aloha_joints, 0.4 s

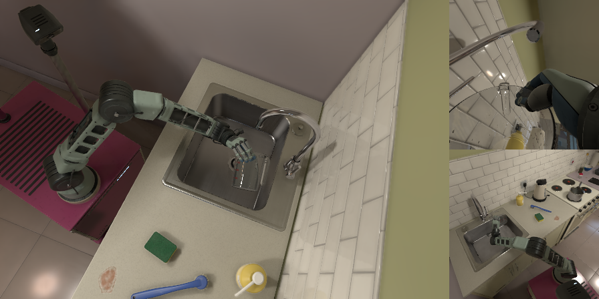R joints -59 36 -22 92 63 -86 -42, 912 315 1060, 90 -41 -10, 7 -9 99, 0, tips 15 35 104, 18 45 106, 4 43 104, -10 39 101, -23 41 92. Camera 932 -141 1997, -12 41 -90, 85 51 12
[-1.036, 0.625, -0.378, 1.599, 1.097, -1.506, -0.728, 0.00, 0.015, 0.035, 0.104, 0.018, 0.045, 0.106, 0.004, 0.043, 0.104, -0.010, 0.039, 0.101, -0.023, 0.041, 0.092]

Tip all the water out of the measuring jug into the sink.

[-1.051, 0.633, -0.447, 1.641, 0.941, -1.532, -0.771, 0.00, 0.017, 0.064, 0.087, 0.016, 0.026, 0.097, 0.004, 0.039, 0.102, -0.010, 0.039, 0.101, -0.023, 0.040, 0.091]
